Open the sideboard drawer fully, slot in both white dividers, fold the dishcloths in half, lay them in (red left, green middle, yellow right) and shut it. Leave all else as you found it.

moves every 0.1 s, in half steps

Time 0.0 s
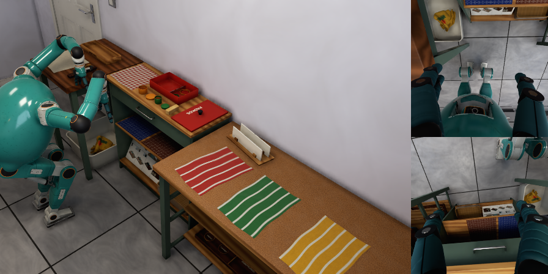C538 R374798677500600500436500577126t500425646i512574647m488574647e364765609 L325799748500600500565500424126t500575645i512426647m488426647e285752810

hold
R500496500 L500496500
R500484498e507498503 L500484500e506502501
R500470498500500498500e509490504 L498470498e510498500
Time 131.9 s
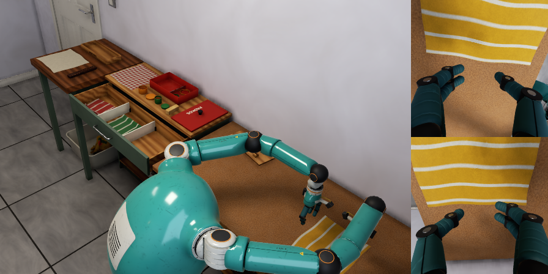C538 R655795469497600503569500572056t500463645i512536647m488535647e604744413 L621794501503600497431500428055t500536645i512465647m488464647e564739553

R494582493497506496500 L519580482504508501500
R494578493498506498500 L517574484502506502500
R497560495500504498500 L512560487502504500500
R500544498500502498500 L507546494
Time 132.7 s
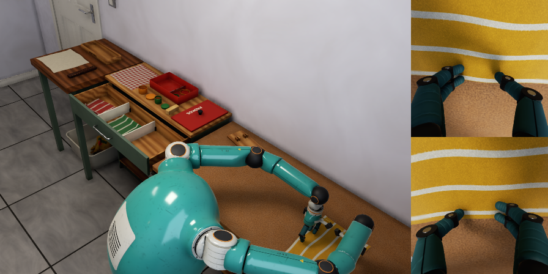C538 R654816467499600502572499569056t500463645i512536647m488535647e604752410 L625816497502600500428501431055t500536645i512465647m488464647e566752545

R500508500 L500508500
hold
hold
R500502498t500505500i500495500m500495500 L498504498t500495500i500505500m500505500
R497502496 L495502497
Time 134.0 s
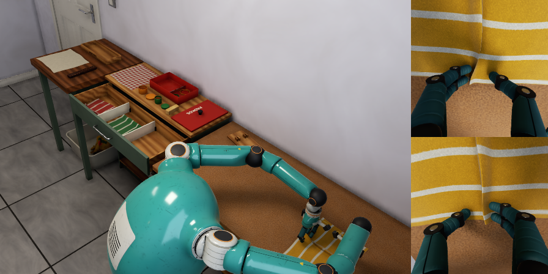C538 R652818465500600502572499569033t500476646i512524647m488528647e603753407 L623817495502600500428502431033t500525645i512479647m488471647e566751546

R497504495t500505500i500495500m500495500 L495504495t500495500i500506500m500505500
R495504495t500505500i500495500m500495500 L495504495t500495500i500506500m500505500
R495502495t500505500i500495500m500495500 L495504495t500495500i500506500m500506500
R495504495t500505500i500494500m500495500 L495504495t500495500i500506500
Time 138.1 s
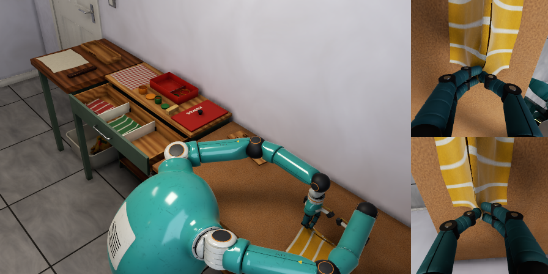C538 R649792462500600502572499569000t500495647i512510648m488511647e601741403 L619791492502600500428501431000t500506645i512496645m488493647e565737545

R491414516500506502500e504490507 L498414519500506502500e491456504
R483430536500510500500 L496430540500510502500
R473448565500516500500 L494448571500516500500
R463466585500522502500 L492466598498524500500
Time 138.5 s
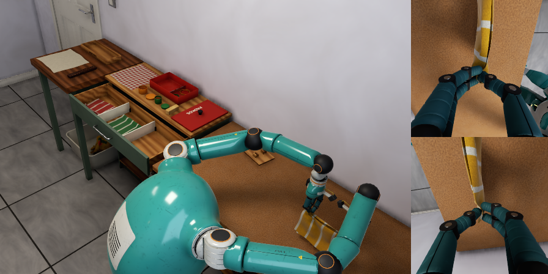C538 R645776470500600502577499563000t500495647i512510648m488511647e603738409 L619775500502600499423501437000t500506645i512497645m488493647e563730550

R457472597500526502500t500516492 L492474610498526500500i500507497
R455474599500528500500e503458563 L491476612500528500500e474490583
R455474597500528500500e499456566 L490476610500528500500e471488576
R454474595502528500500e501474571 L490474610500528500500
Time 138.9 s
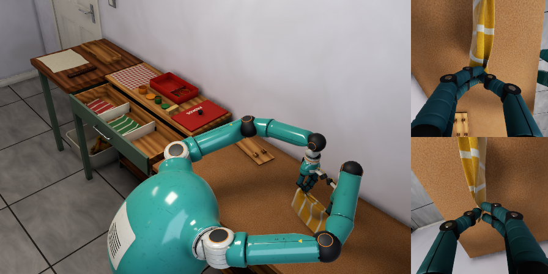C538 R636771490500600502589499546000t500495646i512510648m488511646e604731423 L617770524502600498411501454000t500505645i512500644m488492647e557728569

R455476599502526502500e497482576 L490474610500526500500
R457474599502528502500 L490476610500526500500
R457474597502528502500 L490476610500528502500
R455474597502528500500 L491474612500528500500
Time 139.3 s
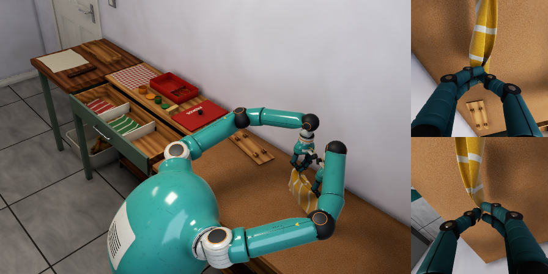C538 R627766509499600503595500530000t500495646i512510648m488511646e603728441 L615765545501600497405500470000t500505645i512500644m488492647e550727582

R455476597502526500500 L490476610500528500500
R455474597502526500500 L491476612500528500500
R455474597502528502500e456472595 L492476610502526500500e475486526
R458476591500526500500e450476592 L491476604502526500500
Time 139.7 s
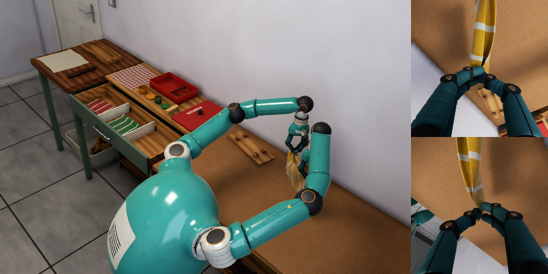C538 R616760532499600503600500507000t500495646i512510648m488511646e596723461 L613759572500600496400500492000t500505645i512500644m488493647e544726590

R466480570502520500500 L492480581500520500500
R477488548502514500500 L495488554500514500500
R490494522 L499494525502508500500
R497498507
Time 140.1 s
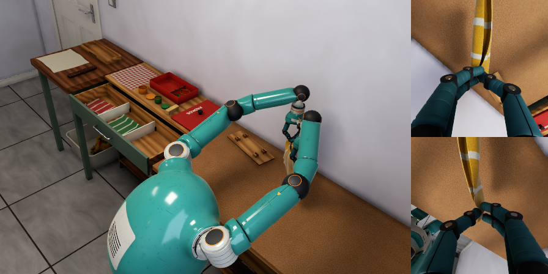C538 R611757543500600504600500496000t500495646i512510648m488511646e589721473 L612756585500600496400500503000t500505645i512500644m488493647e543725591

L500500500
hold
hold
hold
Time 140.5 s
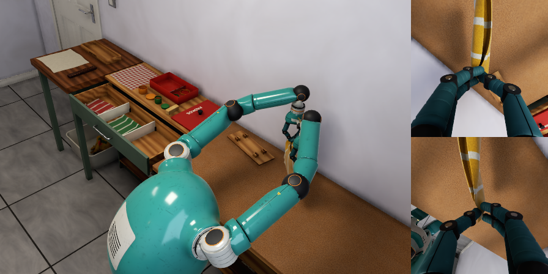C538 R611757544500600504600500496000t500495646i512510648m488511646e589721473 L612756585500600496400500504000t500505645i512500644m488493647e542725591

hold
hold
hold
hold
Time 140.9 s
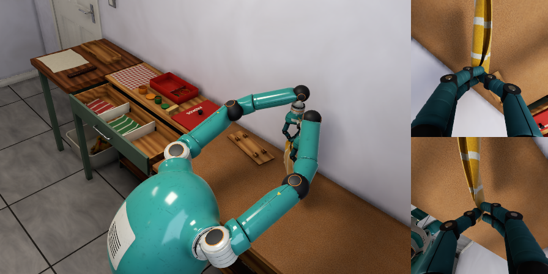C538 R611757544500600504600500496000t500495646i512510648m488511646e589721473 L612756585500600497400500504000t500505645i512500644m488493647e542725591

hold
hold
hold
hold
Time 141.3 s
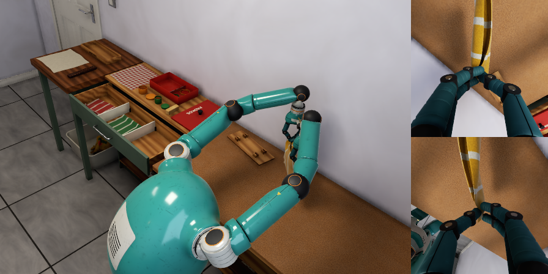C538 R611757544500600504600500496000t500495646i512510648m488511646e589721473 L612756585500600497400500504000t500505645i512500644m488493647e542725591

B500502503
B499506509
B498510517
B497515524
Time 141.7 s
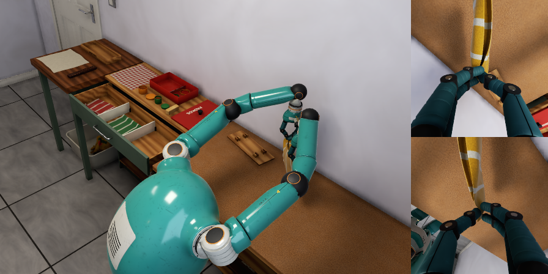C538 R608757548500600504600500499000t500495646i512510648m488511646e588721477 L609756590500600497400500501000t500505645i512500644m488493647e539725595

L498500502 B497519530
B496522536
B496525542
B495529548
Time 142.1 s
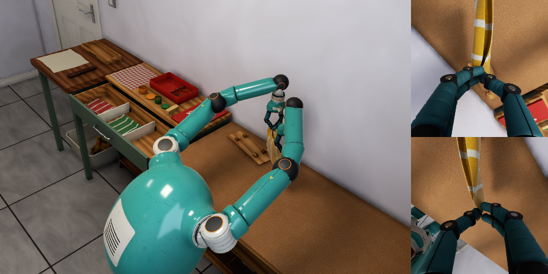C538 R595757569499600504600500510000t500495646i512510648m488511646e583721496 L591756610500600497400500491000t500505645i512500644m488493647e521725608

B494532552
B493534556
B493535559
B493537561
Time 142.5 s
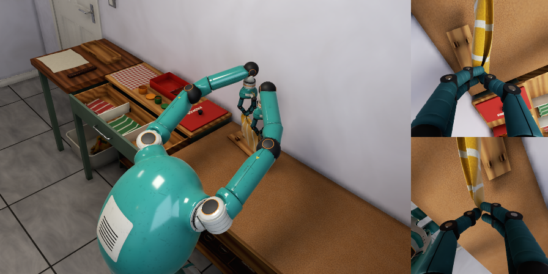C538 R574757595499600504597500524000t500495646i512510648m488511646e570721525 L564756635501600497403500477000t500505645i512500644m488492647e491725624

B492538562
B492538562
B492538562
B493537561
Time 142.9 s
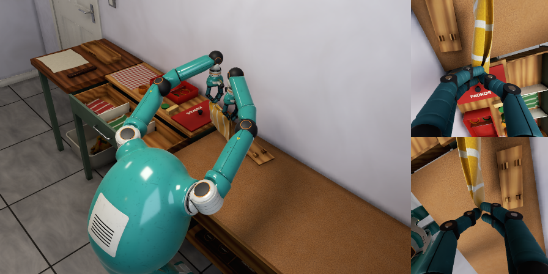C538 R537757626498600503590500543000t500495646i512510648m488511646e551721553 L519756664502600497410500457000t500505645i512500644m488492647e455725637

B493535559
B494533556
B494532552
B494530548
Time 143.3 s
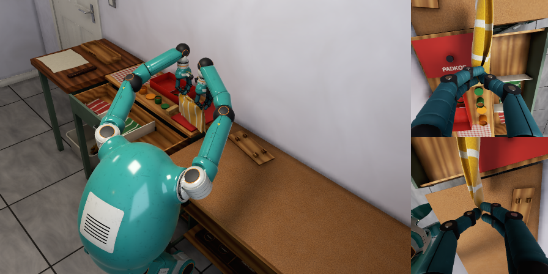C538 R503757646498600503581500558000t500495646i512510648m488511646e529721576 L479756679502600497418500442000t500505645i512500644m488492647e420725642

B495526543
B496522537
B497518531
B498515524
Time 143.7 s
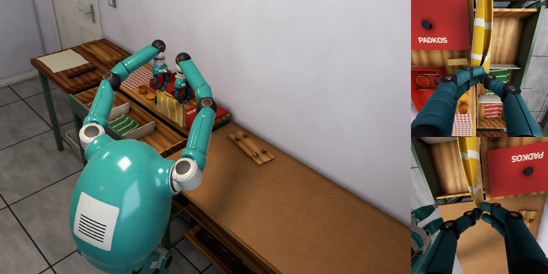C538 R478757655498600503574500567000t500495646i512510648m488511646e512721589 L451756686503600498426500433000t500505645i512500644m488492647e396725642

B499511518
B499506511
hold
hold
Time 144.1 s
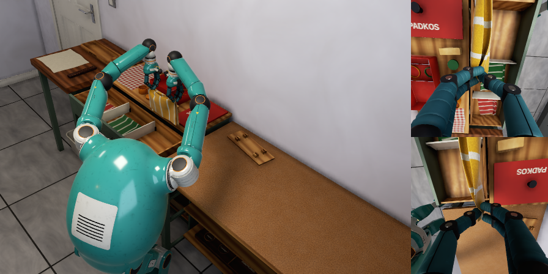C538 R470757658498600503572500570000t500495646i512510648m488511646e506721593 L441756688503600498428500430000t500505645i512500644m488492647e389725641

hold
hold
hold
hold
